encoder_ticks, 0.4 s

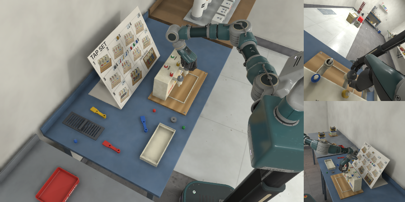R joints 78 82 -97 74 101 -108 -167, 318 -547 985, -1 0 -100, -93 36 1, 29, tips 15 24 124, 24 67 126, 7 68 125, -10 40 66, -22 39 60. Torso joints 797. Base. Camera 469 510 2042, 1 -60 -80, -99 -11 7
2936,2985,946,2892,3199,819,144,29,15,24,124,24,67,126,7,68,125,-10,40,66,-22,39,60,797,0,0,2048

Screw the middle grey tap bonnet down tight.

2910,2997,965,2833,3316,856,308,11,16,41,120,23,59,124,6,60,122,-10,40,63,-21,39,57,797,0,0,2048
